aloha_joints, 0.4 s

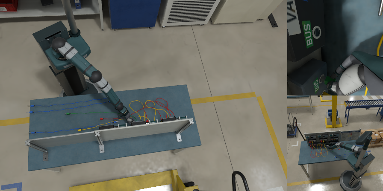R joints -16 100 47 -22 172, 800 205 947, 93 36 4, 7 -10 -99, 0, tips 15 36 123, 16 59 125, 7 45 63. Torso joints 936. Base. Camera 1080 -193 2802, -23 31 -92, 60 79 11
[-0.283, 1.737, 0.819, -0.379, 2.999, 0.00, 0.015, 0.036, 0.123, 0.016, 0.059, 0.125, 0.007, 0.045, 0.063, 0.936, 0.000, 0.000, 0.000]

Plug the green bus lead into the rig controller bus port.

[-0.279, 1.753, 0.779, -0.353, 3.000, 0.00, 0.022, 0.068, 0.108, 0.022, 0.026, 0.108, 0.007, 0.045, 0.063, 0.936, 0.000, 0.000, 0.001]
